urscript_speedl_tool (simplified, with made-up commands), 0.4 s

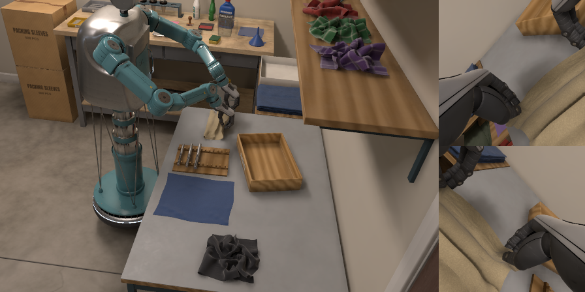R 94 1097 1658, -6 100 0, 100 6 -6, 0, tips 15 41 123, 21 55 125, 4 52 124. L 126 1091 1827, -6 100 2, -98 -6 20, 0, tips 16 -42 122, 21 -55 124, 4 -55 124. Base. Camera 1960, 4 59 80, 100 -6 0

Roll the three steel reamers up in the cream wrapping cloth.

right: speedl(in_tool([0.000, -0.002, -0.002, 0.00, 0.00, 0.00]), a=5)
right: rq_move(255)
right: set_thumb([0.000, 0.000, 0.000])
right: set_index([0.000, 0.000, 0.000])
right: set_middle([0.000, 0.000, 0.000])
left: speedl(in_tool([0.001, 0.003, -0.003, -0.03, 0.00, 0.00]), a=5)
left: rq_move(255)
left: set_thumb([0.000, 0.000, 0.000])
left: set_index([0.000, 0.000, 0.000])
left: set_middle([0.000, 0.000, 0.000])
set_base([0.000, 0.000, 0.000])
